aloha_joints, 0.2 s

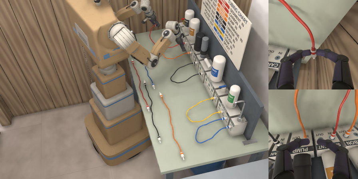R joints 28 0 -13 95 -18 -98 -33, 511 -207 103, 42 -6 -91, 42 90 14, 18, tips 0 -17 130, 0 17 131. L joints 31 -5 -20 88 -25 -96 -40, 507 129 96, 41 1 -91, -9 100 -3, 9, tips 0 14 130, 0 -12 130. Torso joints 600. Base. Camera -518 -1412 1428, 30 60 -74, 85 -52 -7
[0.534, -0.081, -0.346, 1.541, -0.435, -1.679, -0.691, 0.07, 0.000, 0.014, 0.130, 0.000, -0.012, 0.130, 0.483, 0.003, -0.230, 1.653, -0.307, -1.716, -0.582, 0.14, 0.000, -0.017, 0.130, 0.000, 0.017, 0.131, 0.600, 0.000, 0.000, 0.000]

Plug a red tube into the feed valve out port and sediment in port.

[0.534, -0.082, -0.347, 1.541, -0.435, -1.680, -0.691, 0.00, 0.000, 0.008, 0.127, 0.000, -0.004, 0.126, 0.483, 0.002, -0.229, 1.653, -0.307, -1.715, -0.582, 0.14, 0.000, -0.018, 0.129, 0.000, 0.017, 0.131, 0.600, 0.000, -0.001, -0.036]
